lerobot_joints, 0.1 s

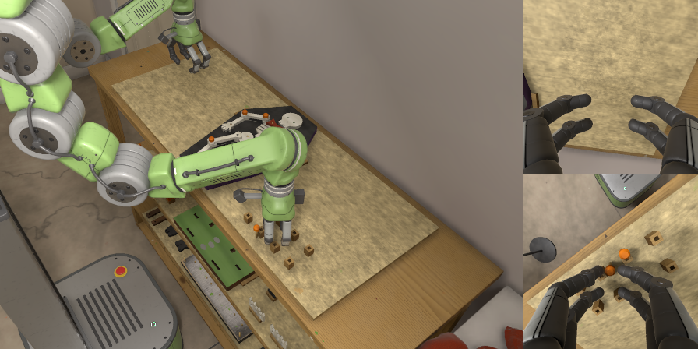R joints 38 -6 34 83 122 145 29, 392 -437 55, 0 0 -100, 57 82 0, 19, tips 18 -17 147, 18 18 147, -18 18 147, -18 -18 147. L joints -3 4 43 64 122 145 43, 541 176 102, 1 0 -100, -14 99 0, 50, tips 18 33 132, 18 -33 132, -18 -33 132, -18 33 132. Torso joints 793. Base. Camera -20 -911 893, 42 55 -72, 80 -60 2
{"right_j1.pos": 37.6, "right_j2.pos": -6.1, "right_j3.pos": 34.4, "right_j4.pos": 82.9, "right_j5.pos": 122.4, "right_j6.pos": 144.8, "right_j7.pos": 29.4, "right_grip.pos": 15, "right_thumb_x.pos": 18.4, "right_thumb_y.pos": -17.3, "right_thumb_z.pos": 147.0, "right_index_x.pos": 18.4, "right_index_y.pos": 17.6, "right_index_z.pos": 146.7, "right_middle_x.pos": -18.4, "right_middle_y.pos": 18.3, "right_middle_z.pos": 146.8, "right_ring_x.pos": -18.4, "right_ring_y.pos": -18.3, "right_ring_z.pos": 146.8, "left_j1.pos": -2.5, "left_j2.pos": 4.1, "left_j3.pos": 43.4, "left_j4.pos": 64.3, "left_j5.pos": 122.3, "left_j6.pos": 145.0, "left_j7.pos": 42.7, "left_grip.pos": 39, "left_thumb_x.pos": 18.4, "left_thumb_y.pos": 32.8, "left_thumb_z.pos": 132.1, "left_index_x.pos": 18.4, "left_index_y.pos": -32.7, "left_index_z.pos": 131.6, "left_middle_x.pos": -18.4, "left_middle_y.pos": -32.6, "left_middle_z.pos": 131.7, "left_ring_x.pos": -18.4, "left_ring_y.pos": 32.8, "left_ring_z.pos": 131.6, "t1.pos": 792.7, "forward.pos": 0.0, "left.pos": 0.0, "turn_left.pos": 0.0}

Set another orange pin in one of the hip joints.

{"right_j1.pos": 37.6, "right_j2.pos": -5.9, "right_j3.pos": 33.7, "right_j4.pos": 83.1, "right_j5.pos": 123.2, "right_j6.pos": 143.8, "right_j7.pos": 30.1, "right_grip.pos": 7, "right_thumb_x.pos": 18.4, "right_thumb_y.pos": -11.3, "right_thumb_z.pos": 147.0, "right_index_x.pos": 18.4, "right_index_y.pos": 12.6, "right_index_z.pos": 146.7, "right_middle_x.pos": -18.4, "right_middle_y.pos": 13.2, "right_middle_z.pos": 146.8, "right_ring_x.pos": -18.4, "right_ring_y.pos": -13.2, "right_ring_z.pos": 146.8, "left_j1.pos": -2.5, "left_j2.pos": 4.1, "left_j3.pos": 43.4, "left_j4.pos": 64.3, "left_j5.pos": 122.3, "left_j6.pos": 145.0, "left_j7.pos": 42.7, "left_grip.pos": 40, "left_thumb_x.pos": 18.4, "left_thumb_y.pos": 32.4, "left_thumb_z.pos": 132.2, "left_index_x.pos": 18.4, "left_index_y.pos": -33.0, "left_index_z.pos": 131.7, "left_middle_x.pos": -18.4, "left_middle_y.pos": -32.9, "left_middle_z.pos": 131.5, "left_ring_x.pos": -18.4, "left_ring_y.pos": 33.0, "left_ring_z.pos": 131.7, "t1.pos": 792.8, "forward.pos": -0.1, "left.pos": 0.1, "turn_left.pos": 0.0}
